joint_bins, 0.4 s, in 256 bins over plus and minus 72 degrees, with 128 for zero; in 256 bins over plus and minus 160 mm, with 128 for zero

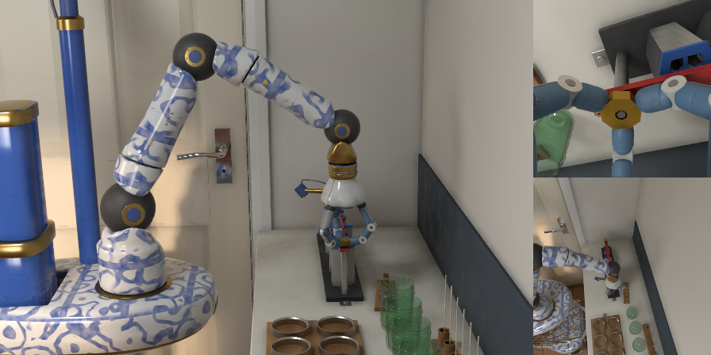R joints -21 22 -22 103 9 56 -47, 505 25 122, 1 -1 -100, 73 68 0, 25, tips 0 -21 132, 18 10 131, -17 11 131. Torso joints 463. Base. Camera 361 -1640 720, -1 97 -26, 100 0 -3

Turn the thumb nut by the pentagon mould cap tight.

113 131 108 128 139 130 208 18 128 128 128 128 128 128 128 128 128 128 128 128 128
